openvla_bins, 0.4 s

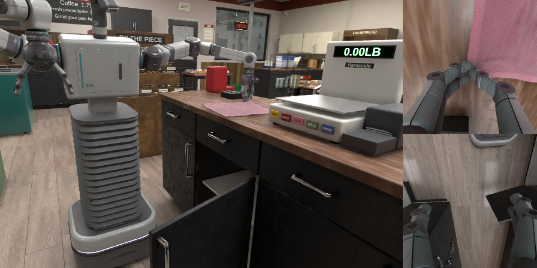R -503 -141 832, -3 96 29, 87 -12 49, 126, tips 0 -75 146, 12 74 147, -12 74 147. L 278 -219 1594, -3 96 29, -86 12 -49, 0, tips 0 7 147, 12 -5 148, -12 -6 147. Camera 1185, 3 -96 -30

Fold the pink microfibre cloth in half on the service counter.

128 128 128 128 128 128 255 128 128 128 128 128 128 128 128 128 144 120 152 128 128 128 0 128 128 128 128 128 128 128 128 128
